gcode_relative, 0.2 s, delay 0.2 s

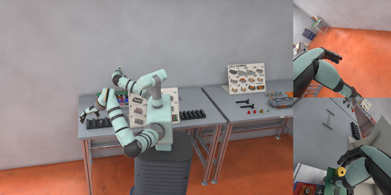R 280 -617 133, -1 0 -100, -97 23 1, 31, tips 12 18 105, 20 61 105, 5 62 105. L 399 299 456, 0 0 -100, -100 0 0, 81, tips 13 10 103, 18 -89 104, 3 -90 105. Base. Camera 89 1380 1287, 2 -85 -52, -100 -4 4

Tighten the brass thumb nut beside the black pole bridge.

T1 G91 G1 X2.0 Y6.0 Z-1.0 A-0.3 B-0.2 C16.7 S30.2
T2 G91 G1 X0.2 Y0.6 Z-0.2
